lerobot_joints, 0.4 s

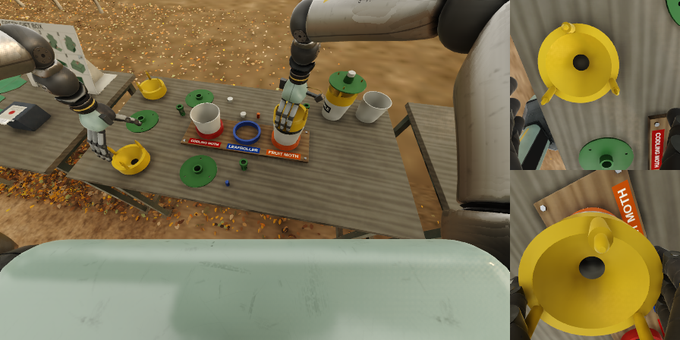R joints 113 14 -127 75 -65 29 0, 633 -134 159, 0 0 -100, -87 50 0, 126, tips 0 -81 142, 23 63 147, 0 66 147, -23 63 147. L joints 121 61 -134 86 -73 16 -92, 532 491 137, 2 -1 -100, 91 -42 2, 126, tips 0 86 139, 23 -84 140, 0 -84 140, -23 -84 141. Torso joints 698. Base. Head 0 60. Camera 122 2 627, 50 0 -87, 0 -100 0
{"right_j1.pos": 112.9, "right_j2.pos": 13.9, "right_j3.pos": -127.0, "right_j4.pos": 74.7, "right_j5.pos": -65.1, "right_j6.pos": 29.2, "right_j7.pos": 0.1, "right_grip.pos": 100, "right_thumb_x.pos": 0.0, "right_thumb_y.pos": -81.1, "right_thumb_z.pos": 142.0, "right_index_x.pos": 23.0, "right_index_y.pos": 62.9, "right_index_z.pos": 146.8, "right_middle_x.pos": 0.0, "right_middle_y.pos": 66.4, "right_middle_z.pos": 146.6, "right_ring_x.pos": -23.0, "right_ring_y.pos": 62.6, "right_ring_z.pos": 146.9, "left_j1.pos": 121.1, "left_j2.pos": 60.5, "left_j3.pos": -134.4, "left_j4.pos": 86.0, "left_j5.pos": -72.9, "left_j6.pos": 16.0, "left_j7.pos": -92.3, "left_grip.pos": 100, "left_thumb_x.pos": 0.0, "left_thumb_y.pos": 85.6, "left_thumb_z.pos": 139.1, "left_index_x.pos": 23.0, "left_index_y.pos": -83.6, "left_index_z.pos": 140.5, "left_middle_x.pos": 0.0, "left_middle_y.pos": -84.3, "left_middle_z.pos": 140.4, "left_ring_x.pos": -23.0, "left_ring_y.pos": -83.5, "left_ring_z.pos": 141.0, "t1.pos": 697.7, "forward.pos": 0.0, "left.pos": 0.0, "turn_left.pos": 0.0, "pan.pos": -0.1, "tilt.pos": 60.1}

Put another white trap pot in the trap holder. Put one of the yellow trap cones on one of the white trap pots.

{"right_j1.pos": 112.9, "right_j2.pos": 13.9, "right_j3.pos": -127.0, "right_j4.pos": 74.7, "right_j5.pos": -65.1, "right_j6.pos": 29.2, "right_j7.pos": 0.0, "right_grip.pos": 91, "right_thumb_x.pos": 0.0, "right_thumb_y.pos": -69.8, "right_thumb_z.pos": 147.1, "right_index_x.pos": 23.0, "right_index_y.pos": 55.1, "right_index_z.pos": 148.3, "right_middle_x.pos": 0.0, "right_middle_y.pos": 56.5, "right_middle_z.pos": 148.9, "right_ring_x.pos": -23.0, "right_ring_y.pos": 55.7, "right_ring_z.pos": 148.3, "left_j1.pos": 122.0, "left_j2.pos": 63.4, "left_j3.pos": -135.5, "left_j4.pos": 84.9, "left_j5.pos": -74.7, "left_j6.pos": 15.1, "left_j7.pos": -94.6, "left_grip.pos": 100, "left_thumb_x.pos": 0.0, "left_thumb_y.pos": 86.3, "left_thumb_z.pos": 139.1, "left_index_x.pos": 23.0, "left_index_y.pos": -83.7, "left_index_z.pos": 140.4, "left_middle_x.pos": 0.0, "left_middle_y.pos": -84.4, "left_middle_z.pos": 140.3, "left_ring_x.pos": -23.0, "left_ring_y.pos": -83.7, "left_ring_z.pos": 140.7, "t1.pos": 697.8, "forward.pos": -0.1, "left.pos": 0.2, "turn_left.pos": 0.0, "pan.pos": -0.1, "tilt.pos": 60.1}
